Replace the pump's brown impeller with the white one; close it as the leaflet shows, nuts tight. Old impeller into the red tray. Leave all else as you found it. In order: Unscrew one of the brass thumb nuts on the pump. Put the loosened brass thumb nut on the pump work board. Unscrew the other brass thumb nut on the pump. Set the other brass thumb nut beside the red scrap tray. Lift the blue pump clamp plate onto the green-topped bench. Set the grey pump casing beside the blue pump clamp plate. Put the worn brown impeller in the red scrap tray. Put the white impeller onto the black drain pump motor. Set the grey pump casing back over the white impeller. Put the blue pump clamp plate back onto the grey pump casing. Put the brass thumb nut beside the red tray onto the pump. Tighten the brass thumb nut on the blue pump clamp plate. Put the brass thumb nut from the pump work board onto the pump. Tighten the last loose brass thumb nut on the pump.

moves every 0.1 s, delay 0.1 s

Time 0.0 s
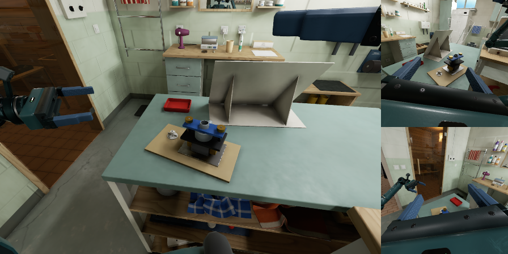C538 R533499310432507573567468567110e605560284 L435554344593507537536514408110e390591262

hold
B500502495
B499506483
B498511467
B497517452
B497521442
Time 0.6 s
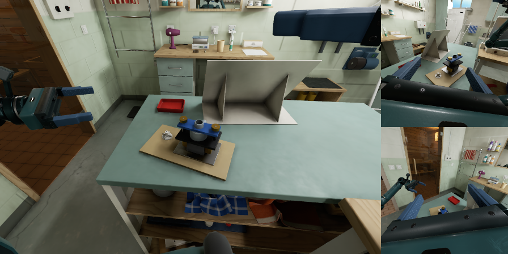C538 R533500310432507573567468567110e605560284 L435554344593507537536514408110e389591262

B497523436
B497524433
B497523435
B497520443
B497516453
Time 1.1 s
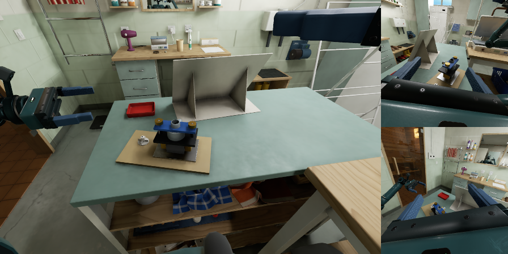C538 R533500310432507573567468567110e605560284 L435554344593507537536514408110e390591262

B498511467
B499506483
hold
hold
hold
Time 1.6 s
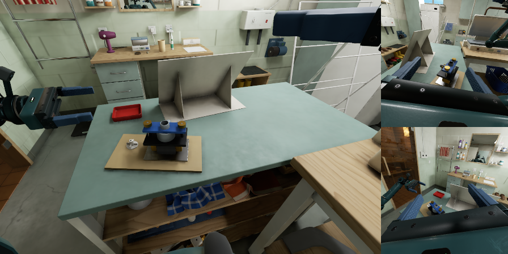C538 R533500310432507573567468567110e605560284 L435554344593507537536514408110e390591262

hold
hold
L515498502510501504460
L531497505522502509460
L541496507534503516460
L545497507543504522460
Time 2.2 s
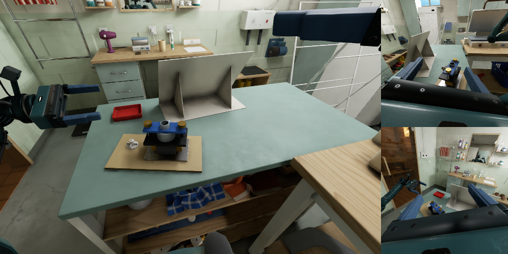C538 R533500310432507573567468567110e605560284 L444553345593507537531538413092e393594266

L545497506545506526460
L540498506543508529461
L536500505541510533500
L533501504537513535500e502476533
L531502504532516537500e505469539
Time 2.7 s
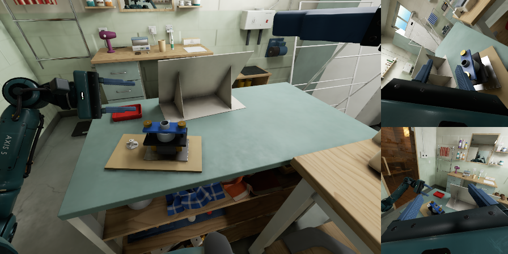C538 R533500310432507573567468567110e605560284 L467552348589528535482594471047e397587282

L528503504527518538500e508463542
L523503504521520537500e513461542
L520503503516520535500e520461540
L519502502512521534500e527461538
L519501501508521532500e527456533
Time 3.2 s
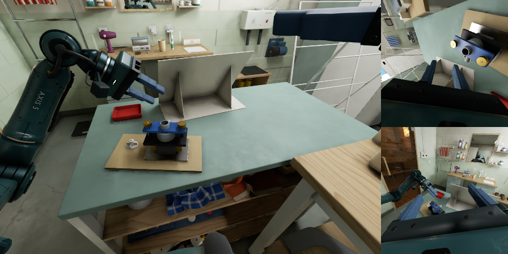C538 R533499310432507573567468567110e605560284 L481553350566571526425560528040e407566304

L519501501504522530500e522446527
L517502501501522529500e521442521
L516505501498521528500e527445517
L516509500496520527500e533452512
L514516500495519525500e535459509
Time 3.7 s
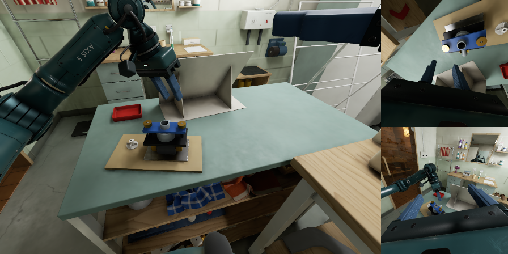C538 R533500310432507573567468567110e605561284 L491556351524597509424513563040e422538315

L510522500494516521500e531469505
L505521500496509511500e516483502
L502519501499503503500e503493500
L500511501
hold
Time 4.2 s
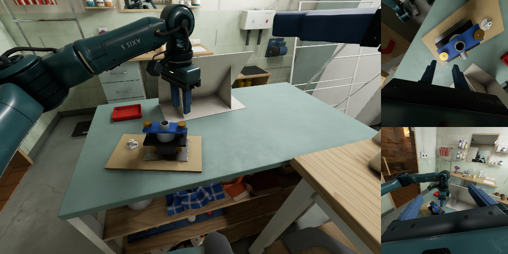C538 R533500310432507573567468567110e605560284 L494565351500600500436500577040e429528316

hold
hold
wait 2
L499509497
L499518495500500501500
L499522496
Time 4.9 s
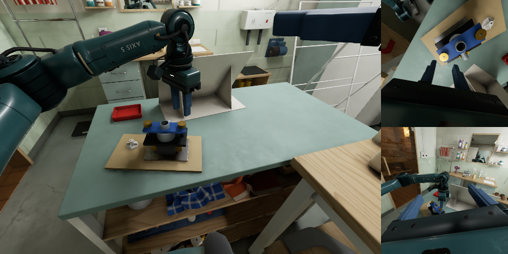C538 R533500310432507573567468567110e605560284 L494568350500600500436500577040e428530316

L500521498
L500519500
L500517500
L500510500
L500503500
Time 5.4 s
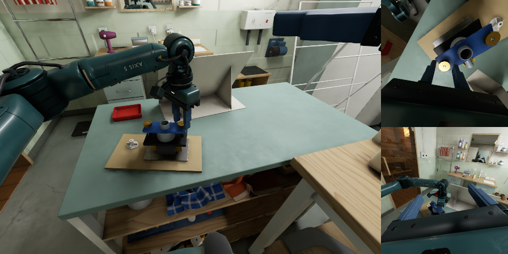C538 R533500310432507573567468567110e605560284 L494579349500600500436500577040e427535317

hold
hold
L500500500500500500460
hold
hold
hold
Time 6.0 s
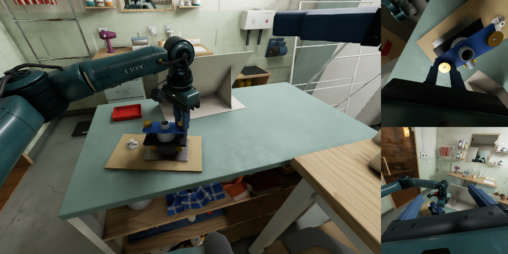C538 R533500310432507573567468567110e605560284 L494579350500600500436500577026e427535317

hold
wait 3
L500500500500489500500
L500500500500476500500
L500500500500461500500
L500500500500450500500
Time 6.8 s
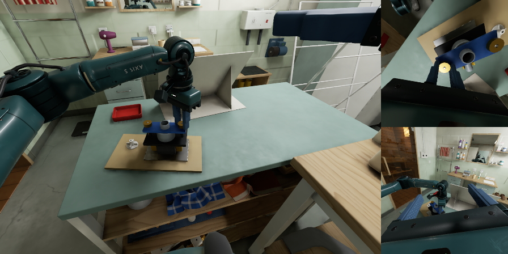C538 R533500310432507573567468567110e605560284 L494579350499600500418499558025e427535317

L500500500500446500500
L500500500500444499500
L501500500500444499500
L501500500500444499500
L501500500500444499500
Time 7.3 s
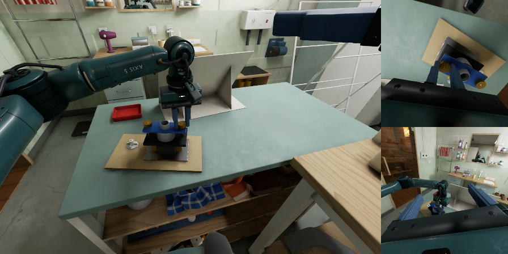C538 R533500310432507573567468567110e605560284 L494579350499600501409499459025e427535317

L501500500500444499500
L501500500500443499500e498496499
L501500500500444499500
L501500500500444499500
L501500500500444499500
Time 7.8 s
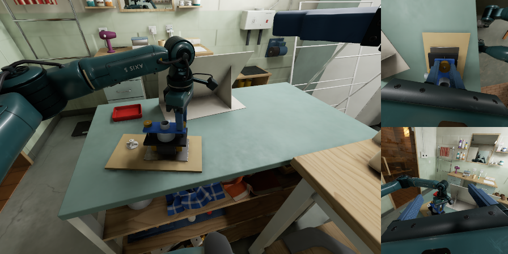C538 R533500310432507573567468567110e605560284 L494579350499600500492500400025e427533317

L501500500500444499500
L501500500500444499500
L501500500500443499500
L501500500500443499500
L501500500500444499500
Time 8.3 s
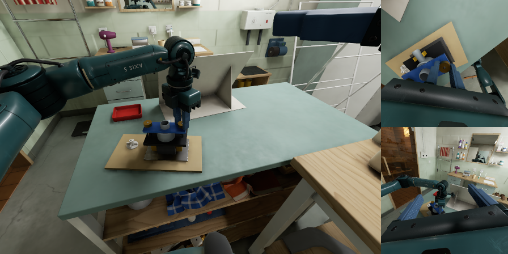C538 R533500310432507573567468567110e605560284 L494579349499600500584501445025e427533316

L501500501500444499500
L501500501500444499500
L501500501500443499500
L501500501500443499500e499494499
L501500500500444499500
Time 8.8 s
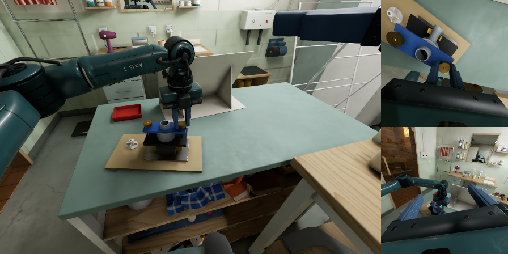C538 R533500310432507573567468567110e605560284 L494579349499600500588501548025e427531316

L501500500500444499500
L500500500500444499500
L500500500500444499500
L500500500500448499500
L500500500500468500500
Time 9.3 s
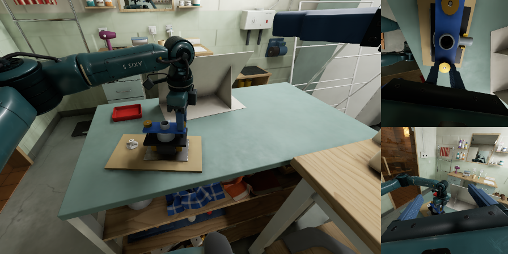C538 R533500310432507573567468567110e605560284 L494579349499600500502500600025e426530316

L500500500500488500500
hold
hold
L500500500500507500510
L500500500500517500509
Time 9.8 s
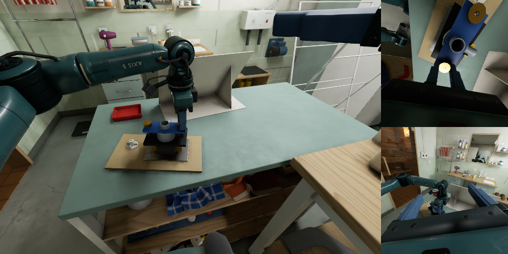C538 R533500310432507573567468567110e605560284 L494579349499600500483500599026e426530316

L500500500500534500500
L500500500500550500500
L500500500501557500500
L500500500501558500500
L500500500500558500500
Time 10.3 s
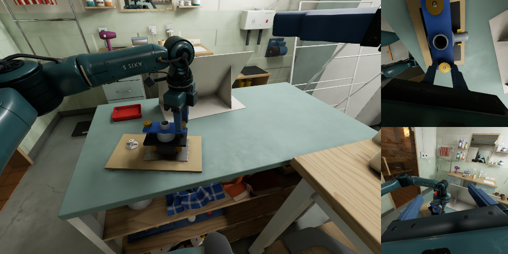C538 R533500310432507573567468567110e605560284 L494579349500600501560500580034e426531316

L500500500500558501500
L500500500501559500500
L500500500501559500500
L500500500500558500500
L500500500500558501500
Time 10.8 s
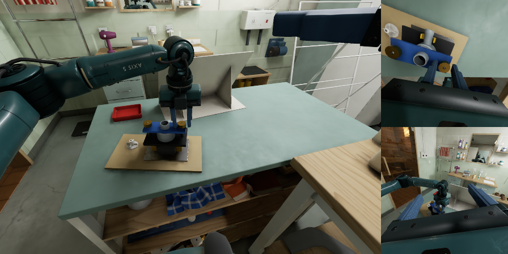C538 R533500310432507573567468567110e605560284 L494578349500600501598500481034e426533316

L500500500501559500500
L500500500500559500500
L500500500500558500500
L500500500500559500500e500499500
L500500500501559500500
